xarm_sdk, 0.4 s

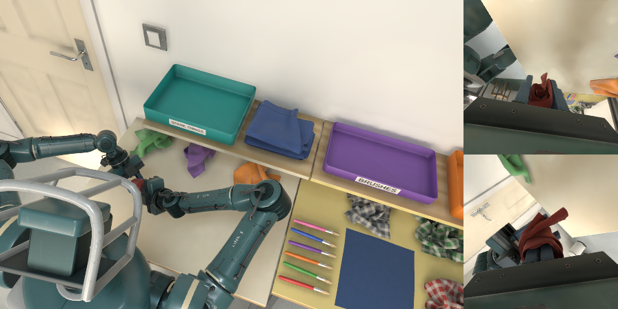R 379 110 198, 30 80 -51, -53 -30 -79, 4. L 383 116 171, -22 -55 -80, 94 -35 -1, 33. Base. Camera -83 -305 1167, 59 14 -80, 33 -94 7
right.set_servo_cartesian([379.5, 110.3, 198.2, -123.0, 19.7, -33.0])
right.set_gripper_position(29)
left.set_servo_cartesian([382.5, 116.1, 171.0, -179.1, 36.5, 70.2])
left.set_gripper_position(255)
base.move(0.0, 0.0, 0.0)

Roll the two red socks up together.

right.set_servo_cartesian([378.7, 110.6, 198.1, -123.3, 20.4, -33.2])
right.set_gripper_position(0)
left.set_servo_cartesian([381.7, 116.7, 171.5, -179.8, 36.3, 70.2])
left.set_gripper_position(180)
base.move(0.0, -0.1, 0.0)
